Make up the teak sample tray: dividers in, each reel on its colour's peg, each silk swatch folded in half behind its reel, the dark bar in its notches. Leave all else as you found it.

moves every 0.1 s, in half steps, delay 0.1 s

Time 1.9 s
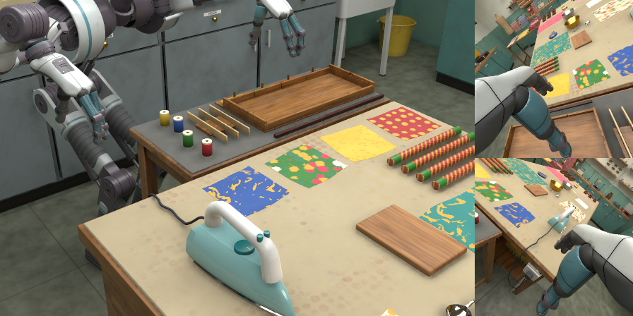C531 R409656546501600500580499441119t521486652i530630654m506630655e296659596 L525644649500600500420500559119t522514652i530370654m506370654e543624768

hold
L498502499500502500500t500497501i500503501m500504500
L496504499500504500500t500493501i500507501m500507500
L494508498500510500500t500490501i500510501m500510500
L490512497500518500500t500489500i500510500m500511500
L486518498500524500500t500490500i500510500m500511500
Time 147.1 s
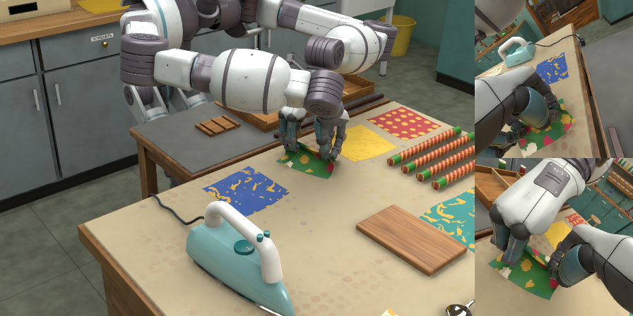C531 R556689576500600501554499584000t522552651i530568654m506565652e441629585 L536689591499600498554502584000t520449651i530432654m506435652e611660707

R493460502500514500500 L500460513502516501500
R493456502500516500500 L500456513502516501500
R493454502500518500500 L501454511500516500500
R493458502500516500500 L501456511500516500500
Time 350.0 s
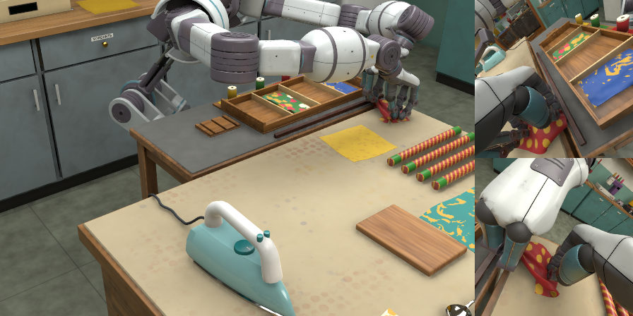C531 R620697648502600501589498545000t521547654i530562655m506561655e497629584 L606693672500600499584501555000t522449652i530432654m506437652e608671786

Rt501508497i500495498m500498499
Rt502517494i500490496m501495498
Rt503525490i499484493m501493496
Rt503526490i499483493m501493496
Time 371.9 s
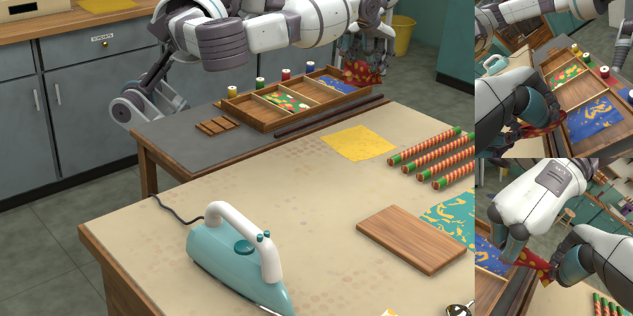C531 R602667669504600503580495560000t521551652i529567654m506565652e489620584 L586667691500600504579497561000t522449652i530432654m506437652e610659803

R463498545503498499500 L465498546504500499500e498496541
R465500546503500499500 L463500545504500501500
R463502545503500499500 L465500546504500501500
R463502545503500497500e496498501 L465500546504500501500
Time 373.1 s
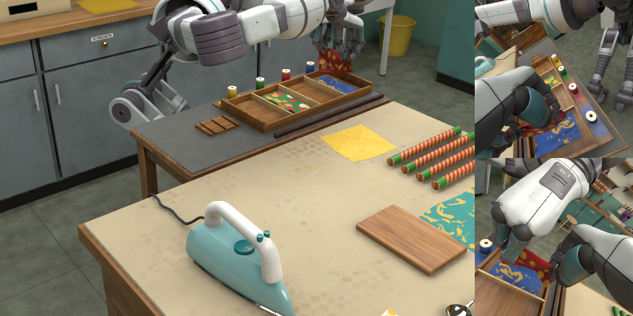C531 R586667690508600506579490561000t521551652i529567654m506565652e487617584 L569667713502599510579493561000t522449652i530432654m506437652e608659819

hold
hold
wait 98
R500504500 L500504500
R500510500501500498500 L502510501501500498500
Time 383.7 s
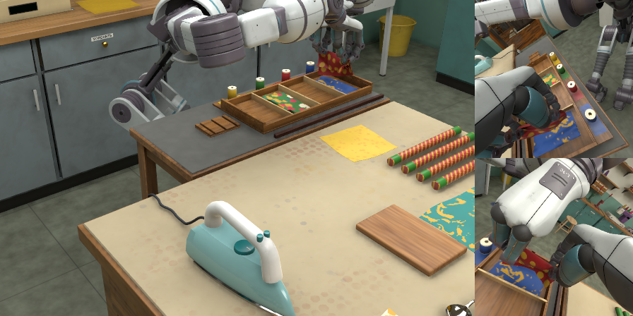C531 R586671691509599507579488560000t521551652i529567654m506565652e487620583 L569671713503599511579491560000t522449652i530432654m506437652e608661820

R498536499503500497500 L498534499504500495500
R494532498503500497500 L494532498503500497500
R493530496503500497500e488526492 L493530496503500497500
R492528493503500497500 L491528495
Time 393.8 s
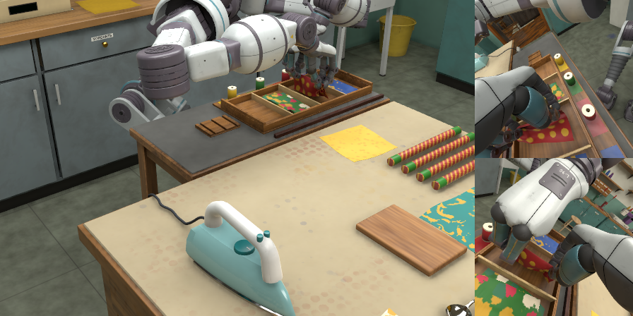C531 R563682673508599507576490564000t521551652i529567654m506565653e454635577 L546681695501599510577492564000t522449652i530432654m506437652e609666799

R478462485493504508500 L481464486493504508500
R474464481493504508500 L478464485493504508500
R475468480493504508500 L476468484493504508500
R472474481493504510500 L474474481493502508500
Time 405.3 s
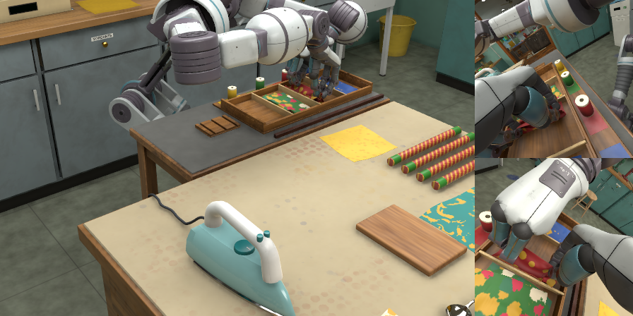C531 R564692674488599490578516560000t521551652i529568654m506565653e474627579 L548691697481598495577518561000t522449652i530432654m506437652e603687813

R506502506500504500500 L508502507
R508502507 L508502507500504500500
R508502507500502500500 L510502507
R509502505500502500500 L510502507500504500500
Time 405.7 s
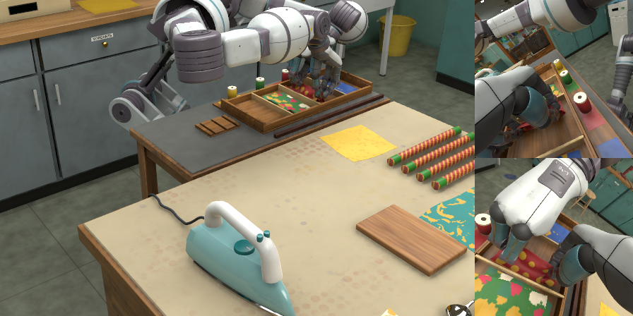C531 R565692675487599491579516559000t521551652i529568654m506565653e477626580 L549692698481598495578518559000t522449652i530432654m506437652e602687815

R507502504500504500500e510502501 L510502507
R507502504e512506502 L510502507500502500500
R506500506500502500500 L510502507500502500500
R508500507500502500500 L510502507500504500500
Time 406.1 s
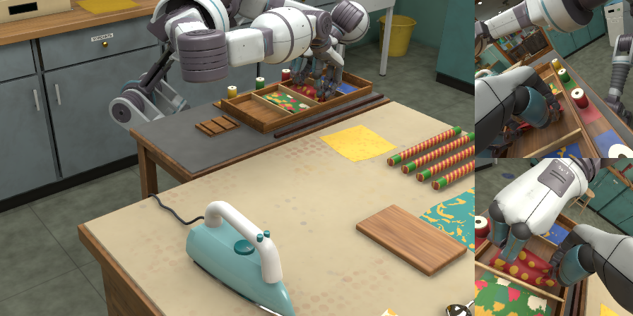C531 R567693676487599491580516557000t521551652i529568654m506565653e479626580 L552692700481598495579518558000t522449652i530432654m506437652e602687816

R508500507500504500500 L510500507
R508500507 L510500507500502500500
R507500504 L508500507500502500500
R507500504500502500500 L507500504
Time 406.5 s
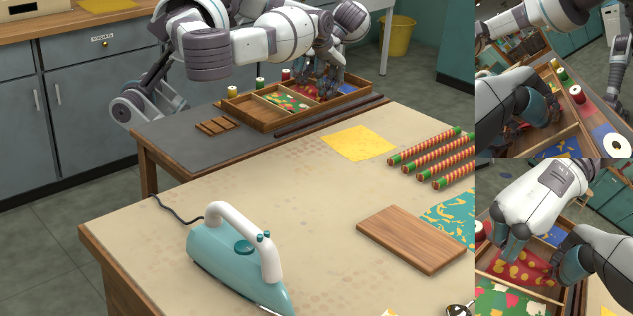C531 R568693678486599491582516556000t521551652i529568654m506565653e482625581 L554692701481598495580518556000t522449652i530432654m506437652e602688817

L503500503500502500500
R503500503 L503502503
hold
hold
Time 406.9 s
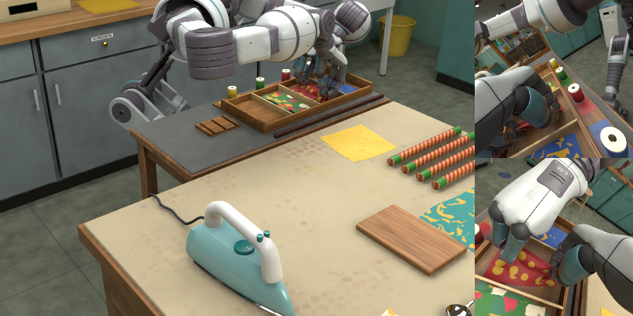C531 R569693678486599491582516555000t521551652i529568654m506565653e483625581 L555692702481598495581519556000t522449652i530432654m506437652e602688818

hold
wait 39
R497500497500502500500
R495500496 L500500500500502500500
R494500494500502500500
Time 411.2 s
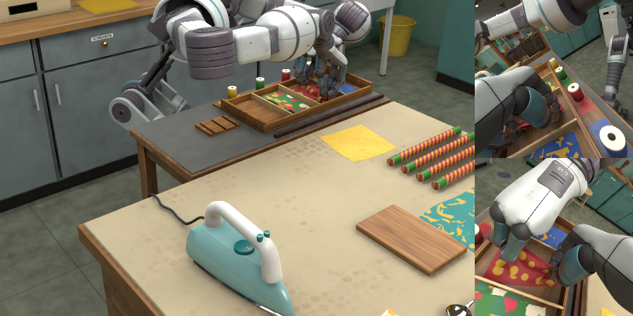C531 R569693678486599491582516554000t521551652i529568654m506565653e482625581 L555692702481598495581518555000t522449652i530432654m506437652e602688818

R495500494500502500500 L502500501500502500500
R497500497 L502500501500502500500
hold
hold
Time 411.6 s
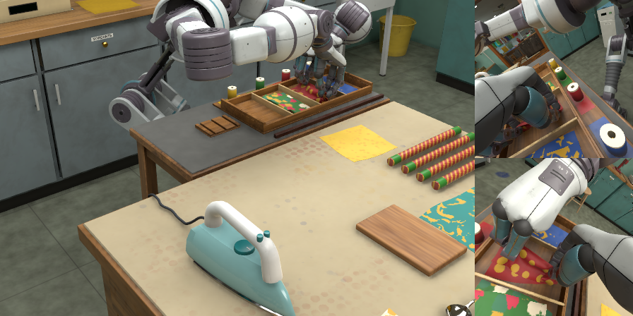C531 R568693677486599491583516553000t521551652i529568654m506565653e481625581 L555692702481598496582518554000t522449652i530432654m506436652e602688817

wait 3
Rt502516494i501487495m500497499 Lt502484494i499513495m500502499
Rt501506497i501495497m500503500 Lt501495498i499505498m500496501
Rt500494501i501505500m500509502 Lt500507501i500495500m500490502
Rt500489501i500508500m500511501 Lt500511501i500492500m500488502
Rt500487502i500509501m500509502 Lt500512502i500491501
Rt500492501i500505500m500504500 Li500495501
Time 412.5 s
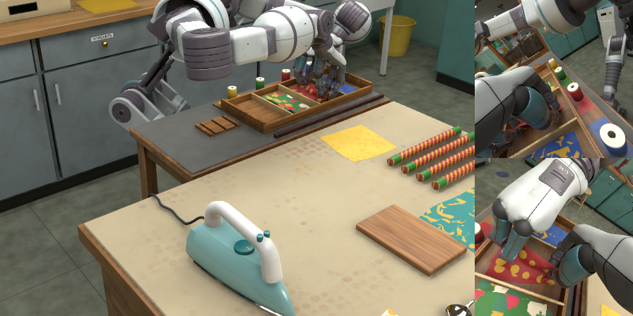C531 R568693677486599491583516553009t521544653i530573654m506574654e481625581 L555692702481598496582518554010t522456652i530427654m506426654e602688817

Rt500498500m500501500 Lt500502500i500499500
hold
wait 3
L500498500
R502500501501500498500 L500498500503500499500
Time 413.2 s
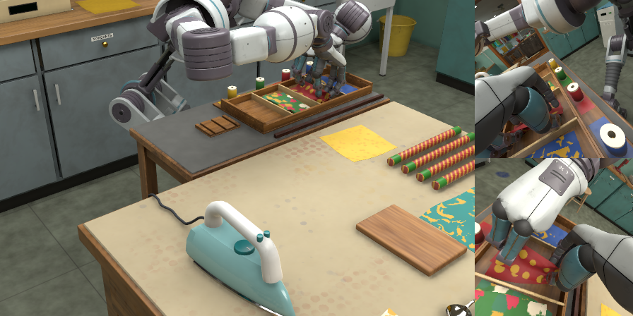C531 R568693677486599491583516553016t522540653i530576654m506576654e481625581 L555692702481598496582518554016t522460653i530424654m506424654e602688817

R503498503501500496500 L500496500503500497500
R505496504504500495500 L500496500504500495500
R506496506504498493500 L501494503504498493500
R506496506504498493500 L501492503504498493500
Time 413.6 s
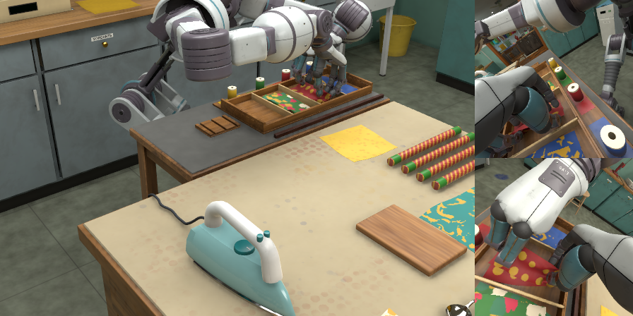C531 R569692678490599493583512554016t521540653i530576654m506576654e480626580 L555692703484599498582514555016t522460653i530424654m506424654e603685816

R506494506504498493500 L503490503504498493500
R508492507504498493500 L501492503504498493500
R510492507504496493500 L504490501504498493500
R510490507504496493500 L504488501504498495500
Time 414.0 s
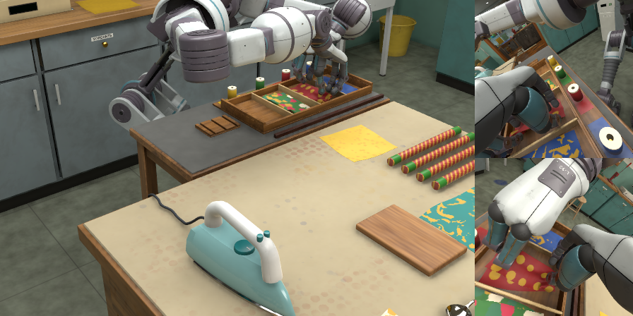C531 R571691680495600496583507556016t522540653i530576654m506576654e479627580 L556690703489599501582508557016t522460653i530424654m506424654e604682815

R510486507506496495500 L503484503504496495500
R508482507506496495500 L503482503e506476500
R506476506503496497500 L503474503503496497500
R505470504501496496500 L503470503503496497500
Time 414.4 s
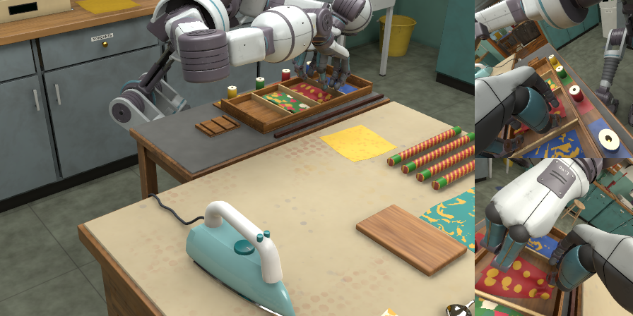C531 R573687681498600499581502558016t521540653i530576654m506576654e479626580 L557686704492600503581505559016t522460653i530424654m506424654e606677815

R505464504501496496500 L501466503501498496500
R503460503503498497500 L502464501501498496500
R501462503503498499500e497496501 L500466500
R502468501503498499500 L500470500503498499500
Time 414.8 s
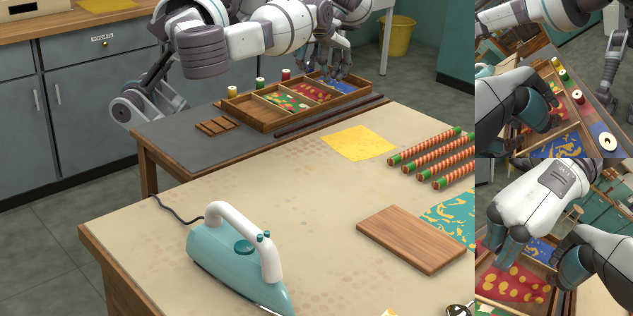C531 R574679682500600500580500560016t521540653i530576654m506576654e478624580 L557678704494600504580502560016t522460653i530424654m506424654e607672813

R502478501 L500478500503498499500
R502484501501498498500 L502486501
hold
hold
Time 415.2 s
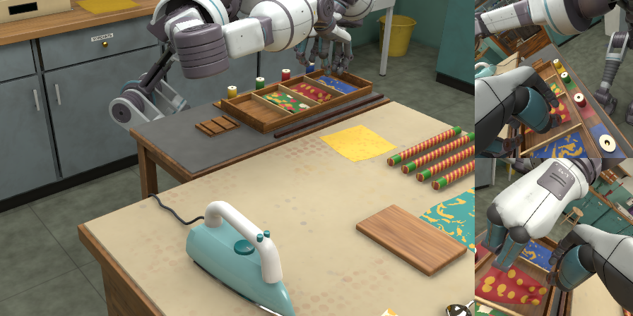C531 R574676682501600501579499561016t521540653i530576654m506576654e477624580 L557675704495600505579501561016t522460653i530424654m506424654e608669812

hold
R501504498t500497500i500503500m500503500 L499502497i500501500m500501500
R499506496499502502500t500495500i500505500m500505500 L499506497501500498500t500496500i500504500m500504500
R496512492499504502500 L497512495501500496500
R494516492499506502500 L495516494501500496500i500505500m500504500
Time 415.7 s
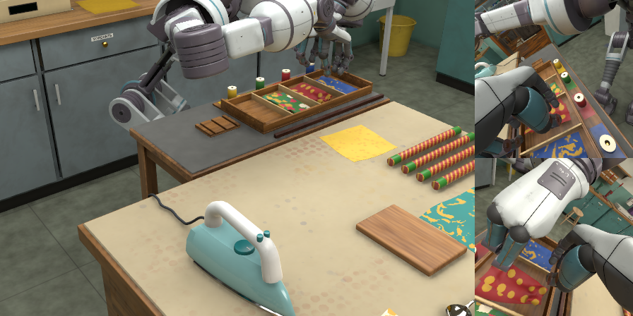C531 R574677682500600500580499561023t521536653i530580654m506580654e477624580 L557676704496600505579500561012t522459653i530426655m506426654e608670812

R493522489499506502500 L494520494504500495500t499497500i500503500m500503500
R492524487499506502500 L494524494504500495500t500499500m500501500e502494494
R492524485497506501500 L496524492502500492500t501492498i500506498m500503499e502494494
R492524487497506501500 L496524492502500494500t500499500i501500500m499500500
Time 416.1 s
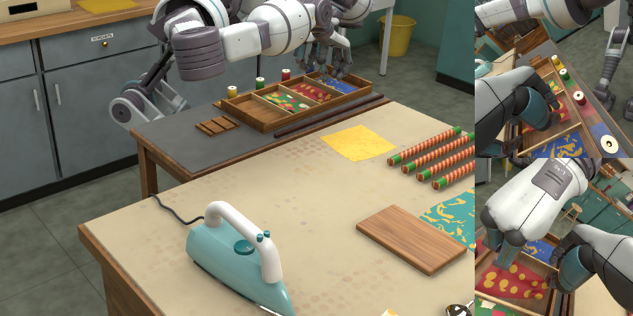C531 R572681679499600500582501557026t521535653i530581654m506581654e475626580 L556681703499600507579496561005t522455653i530430655m506429654e608669810

R493524487497506501500 L494524494502500494500t500497499i500502499m500501499
R493524489499506502500 L495524494504500495500t500493498i500505498m500503499
R495520490499506502500 L495522494504500495500t500503501i500499501m500499501
R496518492500506500500 L495520494504500495500t500499500i500501500m500501500
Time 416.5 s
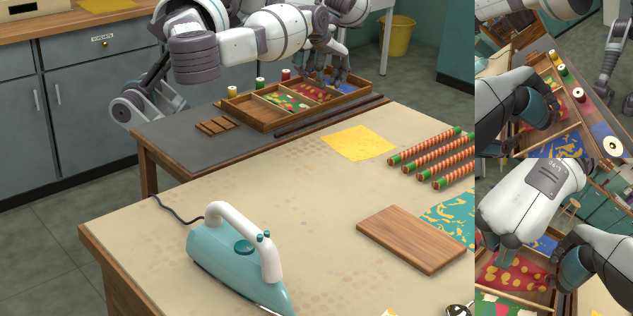C531 R571686677498600499584502553026t521535653i530581654m506581654e473628579 L555686701503599510579492561000t522450651i530434653m506432653e608670808

R497516495 L497518497t500502501i500499501m500499501
R498516499500504500500 L499518497501502496500t500502501i500497500m500499500
R500512500 L498516499i500497501
R500510500500504500500 L498514499501500498500
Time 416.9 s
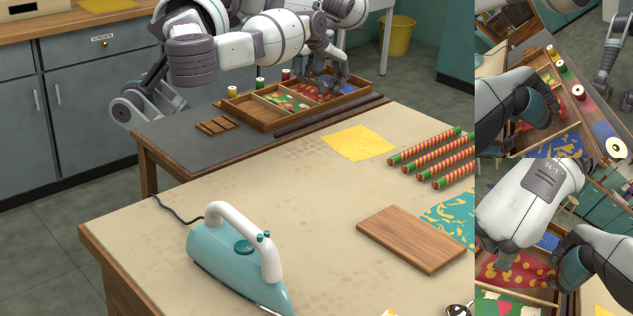C531 R570689676498600499586502551026t521535653i530581654m506581654e472629579 L555689701506599511579488560002t522453653i530431654m506430654e608671807

R498508499 L498508499
L498506499501500498500
R500502500
hold
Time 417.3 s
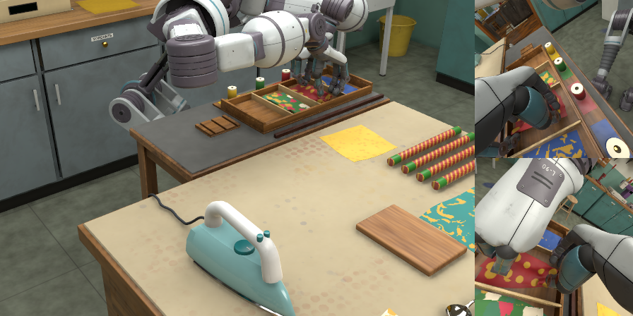C531 R570691676498600499587502550026t521535653i530581654m506581654e472629579 L555691701507599512579487560003t522454653i530430655m506430654e608671807

hold
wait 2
R500502500 L500502500
R500506500497500501500 L500504500
R499508502 L500506500
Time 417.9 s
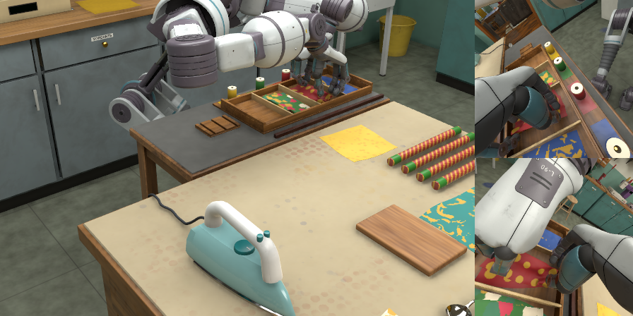C531 R570691676498600499587502550026t521535653i530581654m506581654e472629579 L555691701507599512579487560003t522454653i530430655m506430654e608672807

R501508503499500502500e508504500 L500508500
R501508503e506508500 L500508500
R502508501499500502500 L500508500
R501508503 L500508500
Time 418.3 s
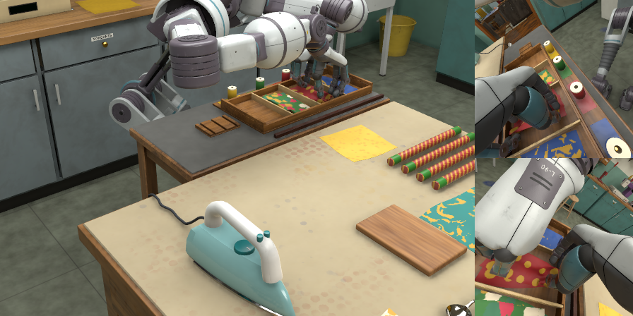C531 R570693676496600498587504549026t521535653i530581654m506581654e474630579 L555693701507599512579487560003t522454653i530430655m506430654e607672807

R502506501 L500506500
R500506500 L500504500
L500504500
hold
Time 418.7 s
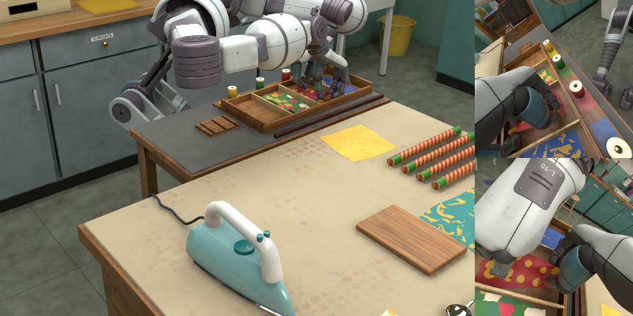C531 R571694676496600498587505549026t521535653i530581654m506581654e474630579 L555694701507599512579487560003t522454653i530430655m506430654e607673807

R500502500 Lm500500501
hold
hold
hold
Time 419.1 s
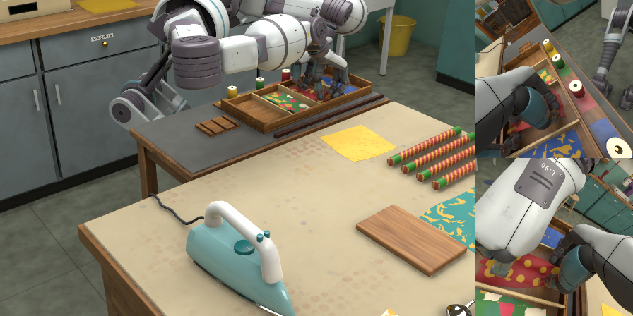C531 R570695676496600498587504549026t521535653i530581654m506581654e474630579 L555694701507599512579487560003t522454653i530430655m506430655e607673807

Lm500499500
Rt500502500i500499500m500497500
Rt500504500i500497500m500496500
Rm500496500
Rt500503500i500497500m500496500
Rt500503500i500497500m500496500
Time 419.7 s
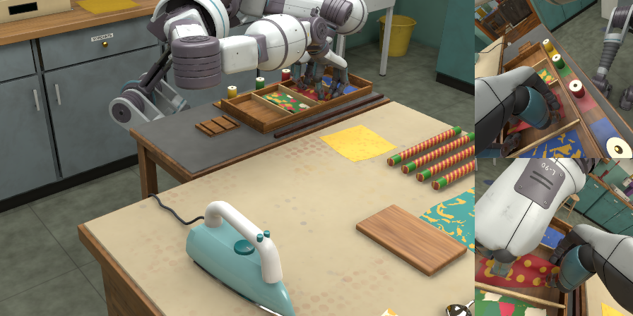C531 R570694676496600498587504549019t522539653i530579654m506577654e474630579 L555694701507599512579487560004t522454653i530430655m506430655e607673807

Rm500496500
Rt500503500i500497500m500495500
Rt500503500i500497500m500495500
Rm500495500
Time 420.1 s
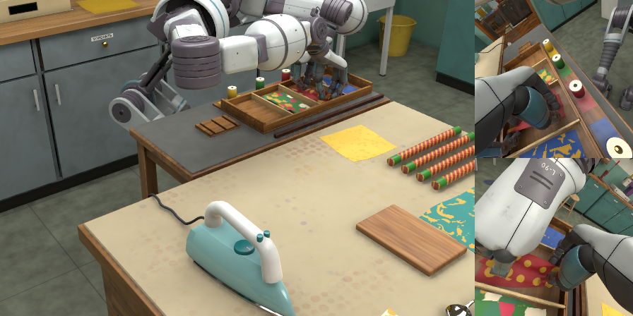C531 R570694676496600498587504549012t522542653i530575654m506572654e474630579 L555694701507599512579487560004t522454653i530430655m506430655e607673807

Rt500503500i500497500m500495500
Rt500503500i500497500m500495500
Rt500503500i500497500m500495500
Rt499503500i500496500m500495500
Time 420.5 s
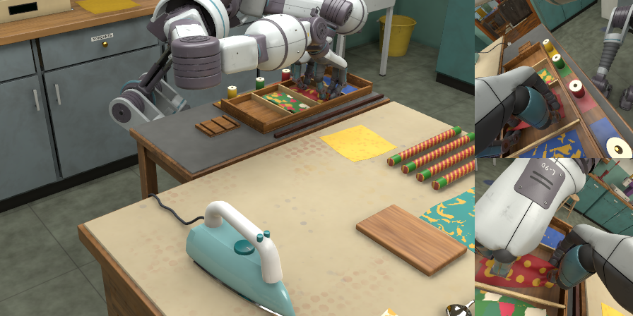C531 R570694676496600498587504549003t522545653i530572654m506566654e474630579 L555694701507599512579487560004t522454653i530430655m506430655e607673807

Rt499503500m500495500
Rt500503500i500496500 Lm499500500
Rt500504500i500496500
Ri500496500
